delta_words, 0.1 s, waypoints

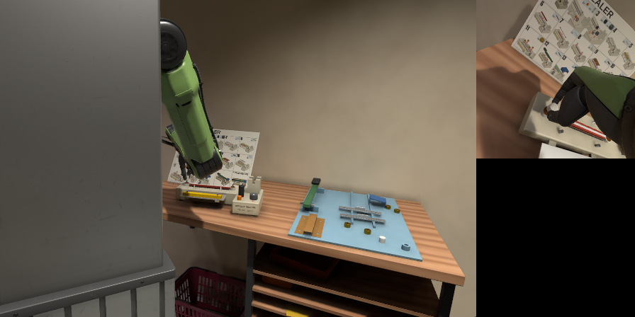R -199 319 1181, 0 100 0, 30 0 95, 6, tips 15 31 124, 16 60 125, 6 45 64, -10 42 57. Base. Camera 1235, 1 20 98, 100 -4 0

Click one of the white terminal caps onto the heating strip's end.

R down 10 tipaway 0 close 6t501506498i500495498m500500500r500500500 B500500500
